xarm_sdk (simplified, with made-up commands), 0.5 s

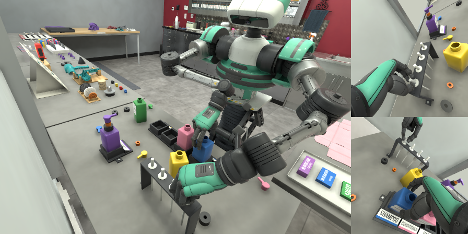R 436 109 125, -1 2 -100, 100 -1 -1, 64, tips 16 6 124, 24 85 126, 6 85 125, -10 43 57, -22 42 51. L 677 241 161, 6 -6 -100, -63 77 -9, 10, tips 15 -34 125, 24 -61 125, 6 -58 125, -10 -40 66, -21 -39 60. Base. Camera 901 392 561, -61 -59 -53, -73 68 8
right.set_servo_cartesian([435.6, 108.7, 124.5, -179.4, -1.1, 89.3])
right.set_gripper_position(567)
right.move_thumb(16.3, 5.9, 124.4)
right.move_index(23.8, 85.1, 125.6)
right.move_middle(6.1, 84.8, 125.4)
right.move_ring(-9.8, 43.1, 56.8)
right.move_little(-21.9, 41.6, 50.8)
left.set_servo_cartesian([676.8, 240.6, 161.3, -174.9, 0.3, -140.6])
left.set_gripper_position(92)
left.move_thumb(15.4, -34.5, 124.5)
left.move_index(23.6, -61.4, 125.1)
left.move_middle(6.1, -58.4, 125.4)
left.move_ring(-10.0, -40.1, 66.3)
left.move_little(-21.3, -39.3, 59.9)
base.move(0.0, 0.0, 0.0)

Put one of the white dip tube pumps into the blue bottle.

right.set_servo_cartesian([434.9, 108.5, 177.8, -179.4, -1.1, 89.2])
right.set_gripper_position(654)
right.move_thumb(15.3, 2.2, 124.4)
right.move_index(23.8, 90.7, 125.4)
right.move_middle(6.2, 90.5, 125.3)
right.move_ring(-9.7, 39.7, 64.9)
right.move_little(-20.8, 39.5, 59.6)
left.set_servo_cartesian([676.8, 240.6, 159.8, -174.9, 0.4, -140.6])
left.set_gripper_position(7)
left.move_thumb(15.3, -39.4, 123.9)
left.move_index(23.7, -57.3, 125.3)
left.move_middle(6.1, -52.7, 125.5)
left.move_ring(-10.1, -39.7, 66.1)
left.move_little(-21.0, -39.3, 59.9)
base.move(-0.1, 0.0, 0.0)
